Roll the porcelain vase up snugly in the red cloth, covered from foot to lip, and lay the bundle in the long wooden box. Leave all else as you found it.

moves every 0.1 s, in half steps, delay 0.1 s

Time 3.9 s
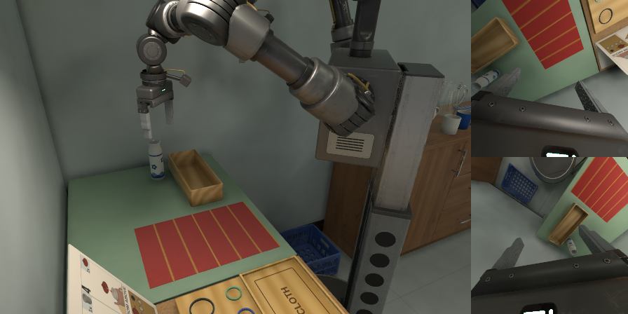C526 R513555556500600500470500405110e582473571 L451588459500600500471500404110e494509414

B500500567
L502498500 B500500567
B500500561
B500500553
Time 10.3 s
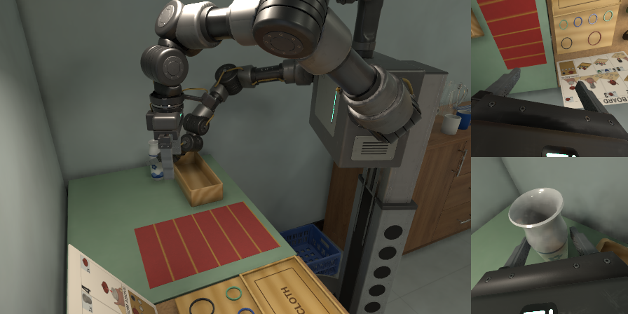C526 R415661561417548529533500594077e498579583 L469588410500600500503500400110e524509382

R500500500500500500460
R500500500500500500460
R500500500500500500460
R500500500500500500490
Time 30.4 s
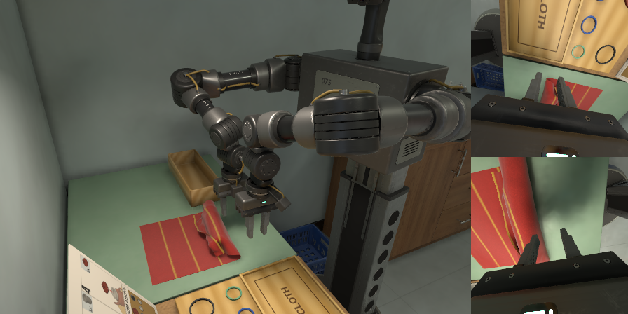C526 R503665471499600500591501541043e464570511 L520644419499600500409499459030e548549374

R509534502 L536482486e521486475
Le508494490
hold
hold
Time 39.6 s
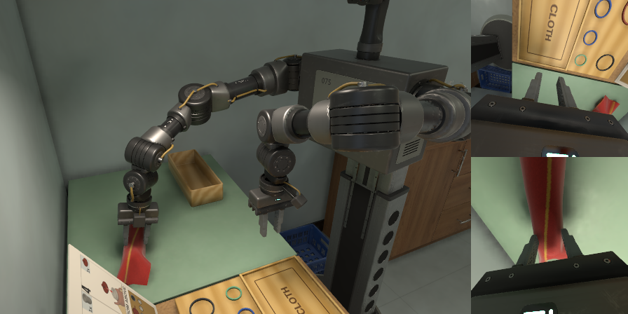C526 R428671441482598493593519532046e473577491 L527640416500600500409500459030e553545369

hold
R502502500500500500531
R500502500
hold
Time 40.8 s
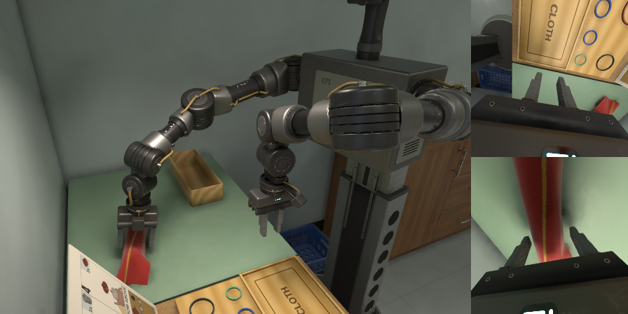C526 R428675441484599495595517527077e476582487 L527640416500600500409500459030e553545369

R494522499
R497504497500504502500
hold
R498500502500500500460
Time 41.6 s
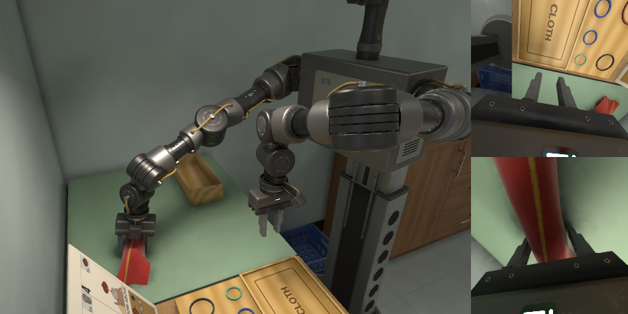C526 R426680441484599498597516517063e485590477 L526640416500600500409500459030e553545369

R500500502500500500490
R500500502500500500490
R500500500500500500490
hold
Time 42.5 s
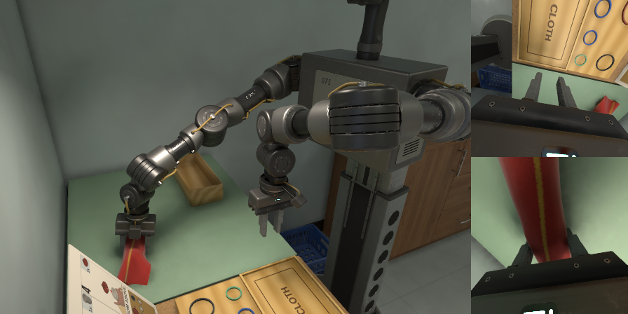C526 R426680441484599498597516517057e485590477 L527640416500600500409500459030e553545369

R501412516e424418584
R507398521500496500500e441418578
R510396535500496500500e446420581
R517404550500496498500
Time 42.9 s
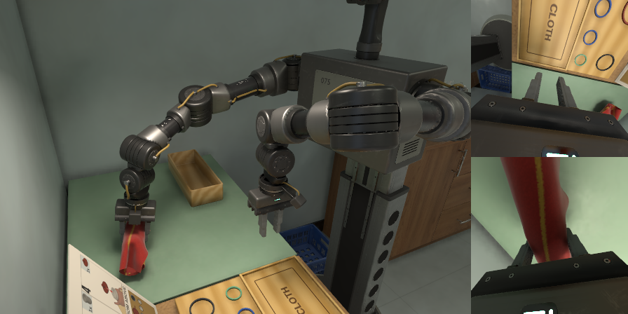C526 R427667444484599497597516518057e472576492 L526641417500600500409500459030e553545369

R524436575501494496500
R532466599503494493500
R535490615503492493500
R536496619501492494500
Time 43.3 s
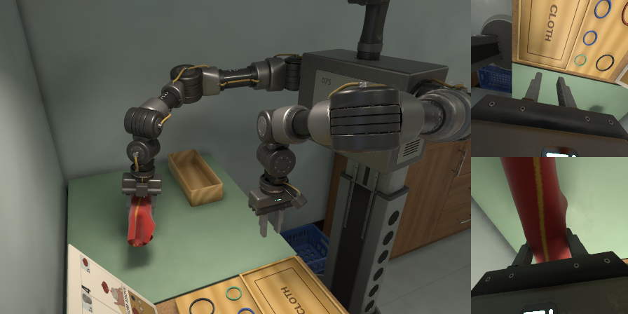C526 R432653458485599497596515522057e464566513 L527640416500600500409500459030e553545369

R538498617503494493500
R540500618503494493500e496492615
R540500616503492493500
R538500619503492493500
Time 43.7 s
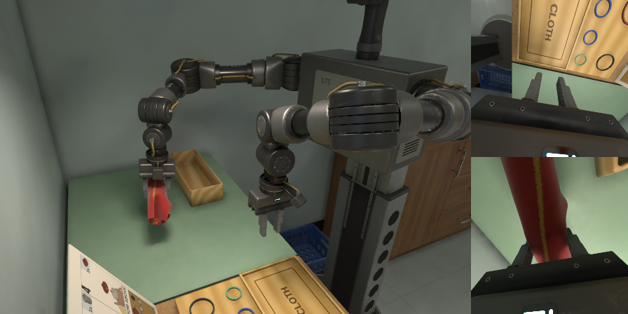C526 R439653481489599497596511527057e461565537 L526640416500600500409500459030e553545369

R538500619503492493500
R538500619503494495500
R540500616503494495500
R540498616503494493500
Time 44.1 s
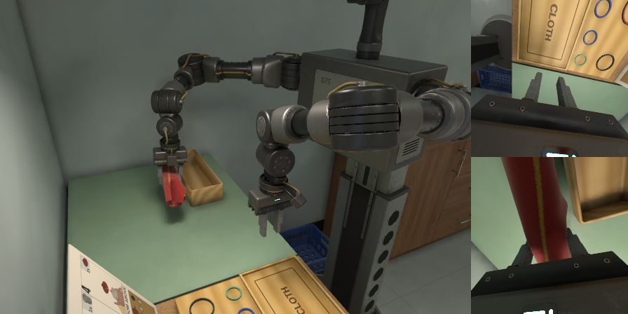C526 R446653504493600498594508532057e465564560 L526640416500600500409500459030e553545369

R540498616503492493500
R537500615501492496500
R537504613501492496500
R534506607503494495500
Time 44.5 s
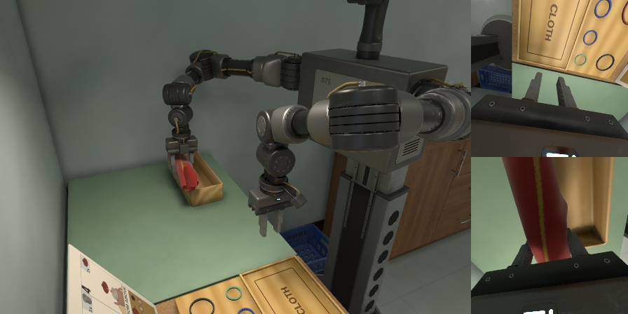C526 R455653530497600499592504538057e477564587 L526640416500600500409500459030e553545369

R530510590503496495500
R524514573501496496500
R516512544
hold
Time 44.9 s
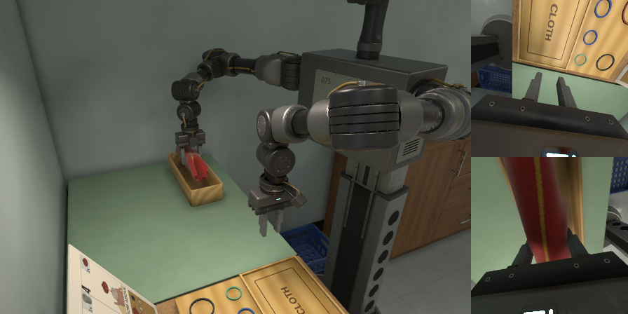C526 R461656547500600499591500541057e486565598 L527640416500600500409500459030e553545369

hold
R500498498502500502500
hold
hold
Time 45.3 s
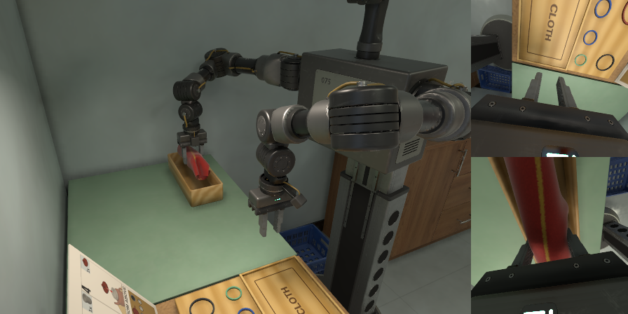C526 R461656548500600500591500541057e486565598 L526640416500600500409500459030e553545369

R500498500500500500500
hold
hold
R500522500
R500548500
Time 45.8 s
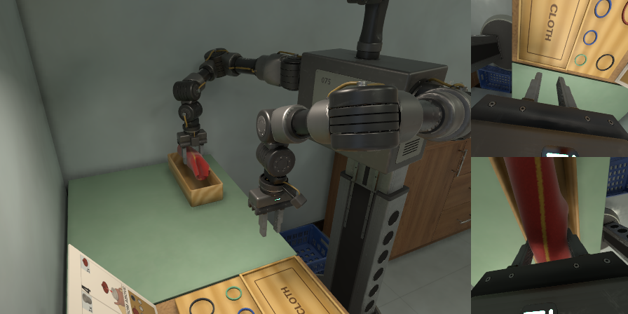C526 R461656548500600500591500541057e486565598 L526640416500600500409500459030e553545369

R502570502e486514485
R500572500500500500500
R500560500
R502548500
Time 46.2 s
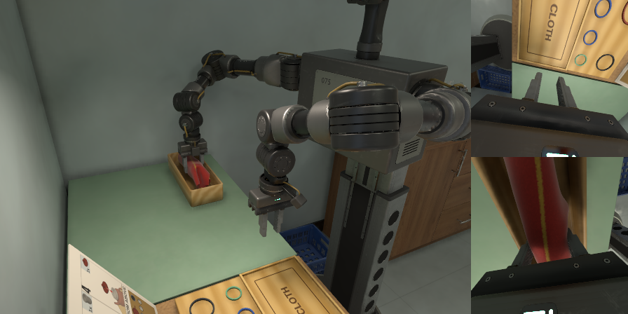C526 R461669548500600500591500541057e483568595 L526640417500600500409500459030e553545369

R502534500
R502526500
R500514500
hold
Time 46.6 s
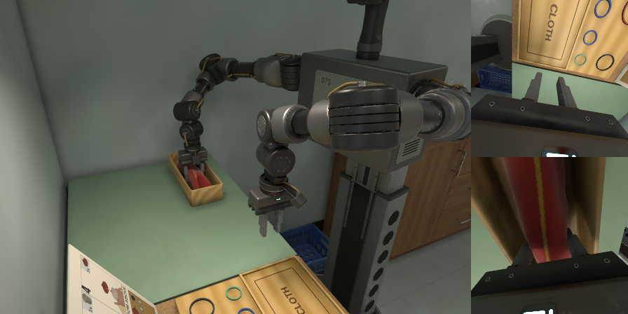C526 R461677548500600500591500541057e482571592 L527640416500600500409500459030e553545369

R500500500
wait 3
R500500500500500500514
hold
hold
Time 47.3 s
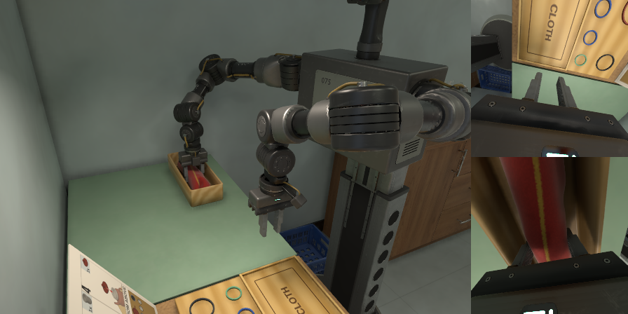C526 R461678548500600500591500541057e482572592 L527640416500600500409500459030e553545369

hold
R502484500
R502456500
R500428498
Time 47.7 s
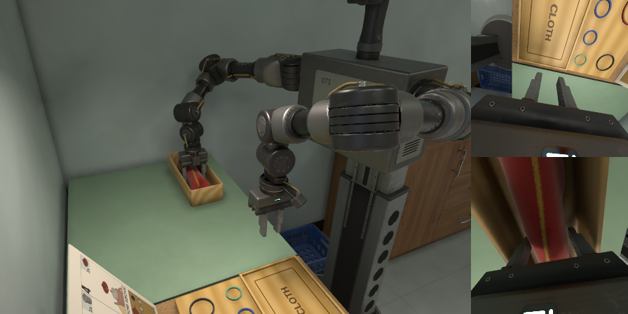C526 R461677548500600500591500541071e482571593 L526640416500600500409500459030e553545369

R501412496
R507406484
R515408466
R519422455
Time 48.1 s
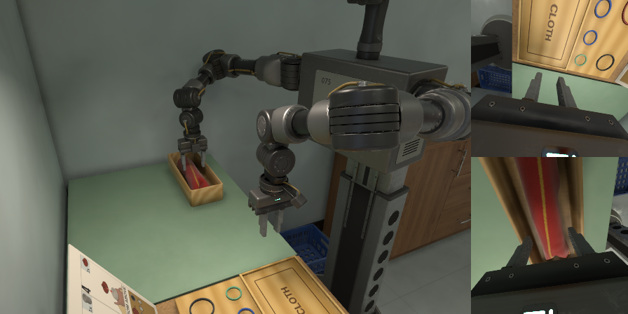C526 R461661547499600500591501541071e485566597 L527640416500600500409500459030e553545369

R520436451e478474476
R514458462e481476478
R508480480
hold
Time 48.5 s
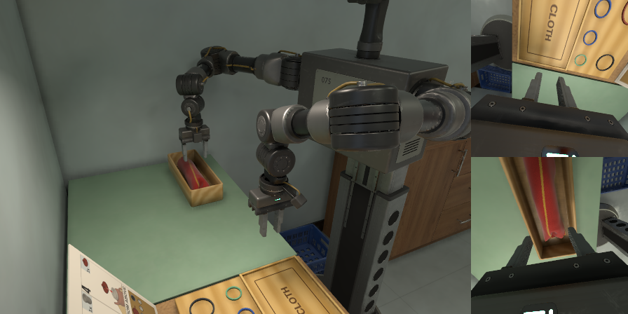C526 R465648538499600500591501541071e482561593 L527640416500600500409500459030e553545369

R500498500500500498500
hold
hold
hold
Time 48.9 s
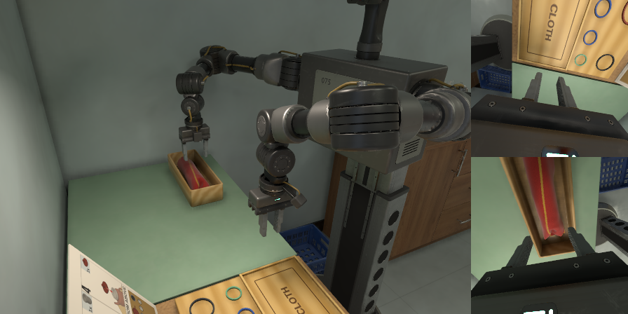C526 R465647538500600500591500541071e481561592 L526640417500600500409500459030e553545369

hold
hold
hold
hold
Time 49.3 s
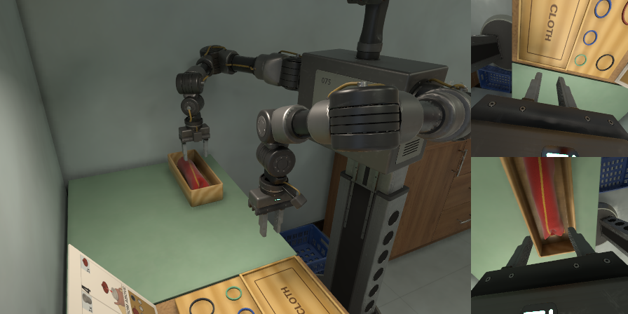C526 R465647538500600500591500541071e481561592 L527640416500600500409500459030e553545369

R502500500
hold
hold
R500500500
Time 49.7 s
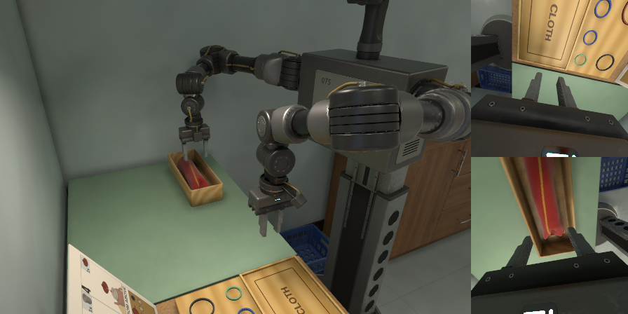C526 R465647538500600500591500541071e481561592 L527640416500600500409500459030e553545369

hold
hold
hold
hold
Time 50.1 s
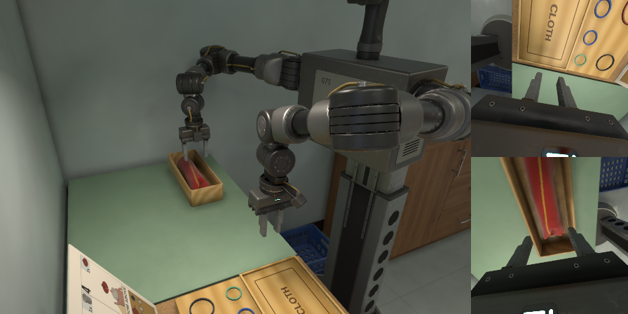C526 R465647538500600500591500541071e481561592 L527640416500600500409500459030e553545369

done
